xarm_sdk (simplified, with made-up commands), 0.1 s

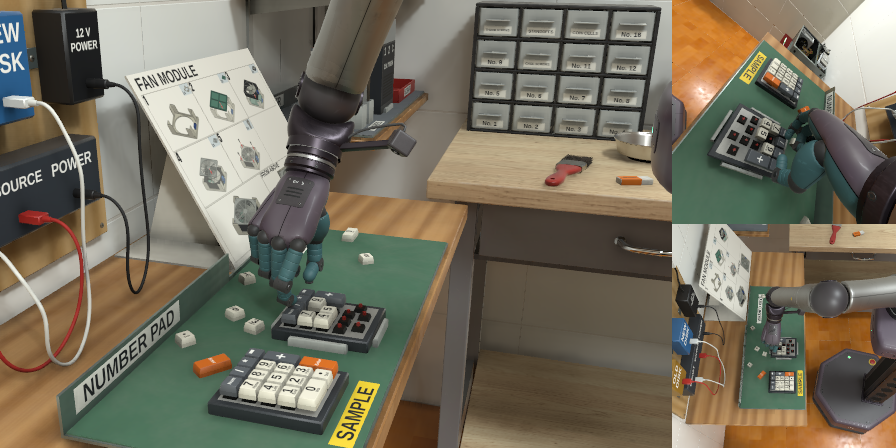R 503 129 47, 5 -10 -99, -9 99 -10, 15, tips 17 28 106, 16 74 114, 6 44 74, -10 41 66, -21 39 59. Base. Camera 106 791 398, 44 -83 -33, -88 -47 1
arm.set_servo_cartesian([503.4, 129.1, 47.0, -174.0, 2.5, -174.5])
arm.set_gripper_position(137)
arm.move_thumb(17.0, 28.2, 106.0)
arm.move_index(15.6, 73.8, 114.2)
arm.move_middle(6.3, 43.6, 73.5)
arm.move_ring(-9.6, 40.6, 65.6)
arm.move_little(-21.3, 39.2, 59.3)
base.move(0.0, 0.0, 0.0)

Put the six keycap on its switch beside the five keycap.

arm.set_servo_cartesian([558.7, 150.9, 40.5, -178.4, 7.3, -190.8])
arm.set_gripper_position(107)
arm.move_thumb(16.9, 28.2, 106.0)
arm.move_index(17.2, 66.3, 108.0)
arm.move_middle(6.3, 43.6, 73.7)
arm.move_ring(-9.6, 40.6, 65.7)
arm.move_little(-20.6, 39.2, 58.9)
